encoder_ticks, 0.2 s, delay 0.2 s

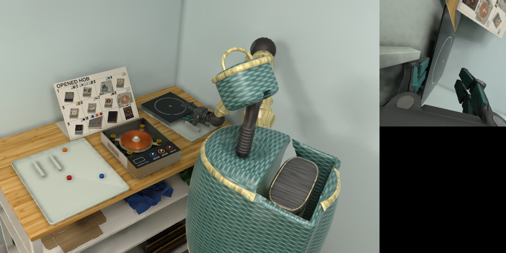R joints 145 56 -30 112 -45 58 -99, 639 -720 61, 94 -21 -27, 26 -5 96, 70. Torso joints 683. Base. Camera -215 926 1233, 37 -74 -57, -86 -50 10
3695,2688,1708,3323,1537,2703,921,70,683,0,0,2048

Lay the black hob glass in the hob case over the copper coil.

3669,2701,1750,3285,1540,2675,926,70,683,0,0,2048
